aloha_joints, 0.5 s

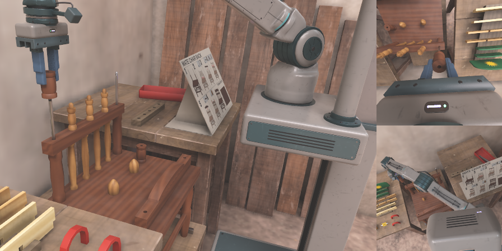R joints -39 56 -8 49 7 75 34, 612 401 1060, 0 0 -100, 2 100 0, 31. Torso joints 601. Base. Camera 109 996 1255, 24 -90 -38, -96 -29 8
[-0.686, 0.969, -0.141, 0.862, 0.121, 1.316, 0.595, 0.28, 0.601, 0.000, 0.000, 0.000]

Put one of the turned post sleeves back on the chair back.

[-0.686, 0.988, -0.138, 0.903, 0.122, 1.256, 0.592, 0.19, 0.601, 0.000, 0.000, 0.000]
